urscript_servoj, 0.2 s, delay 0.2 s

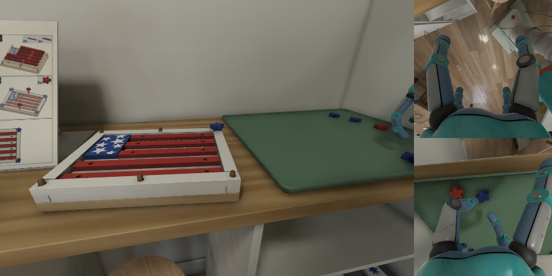R joints 29 137 -80 124 116 -36 -27, 157 -594 55, 1 -1 -100, 97 23 1, 28, tips 0 -21 123, 96 0 109, 0 21 123, -93 0 112. L joints 73 69 -42 130 -73 106 -11, 332 248 203, 0 0 -100, 0 -100 0, 126, tips 0 73 123, 73 0 123, 0 -73 123, -73 0 123. Torso joints 435. Base. Head -38 24. Camera 149 -57 202, 72 -56 -41, -62 -79 0
servoj([0.5102, 2.3882, -1.3973, 2.1705, 2.0277, -0.6318, -0.4753]) # right
rq_move(199) # right
set_thumb([0.000, -0.021, 0.123]) # right
set_index([0.096, 0.000, 0.109]) # right
set_middle([0.000, 0.021, 0.123]) # right
set_ring([-0.093, 0.000, 0.112]) # right
servoj([1.2724, 1.2027, -0.7347, 2.2629, -1.2744, 1.8463, -0.1926]) # left
rq_move(0) # left
set_thumb([0.000, 0.073, 0.123]) # left
set_index([0.073, 0.000, 0.123]) # left
set_middle([0.000, -0.073, 0.123]) # left
set_ring([-0.073, 0.000, 0.123]) # left
set_torso([0.435])
set_base([0.000, 0.000, 0.0000])
set_head([-0.6625, 0.4203])

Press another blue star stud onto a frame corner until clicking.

servoj([0.5126, 2.3906, -1.4110, 2.1651, 2.0360, -0.6280, -0.4864]) # right
rq_move(198) # right
set_middle([0.000, 0.020, 0.123]) # right
set_ring([-0.096, 0.000, 0.108]) # right
set_base([0.000, 0.000, 0.0001])
